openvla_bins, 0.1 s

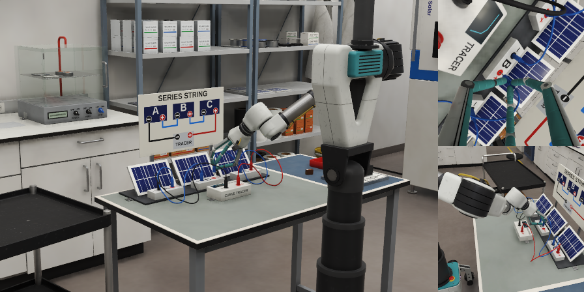R -14 68 2423, -55 61 57, -58 -77 28, 9, tips 0 -17 199, 7 3 198, -8 2 198. Base. Camera 687, 1 -98 -22

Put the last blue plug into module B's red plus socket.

128 130 128 130 126 126 9 128 128 128 128 128 128 128 128 128 128 128 128
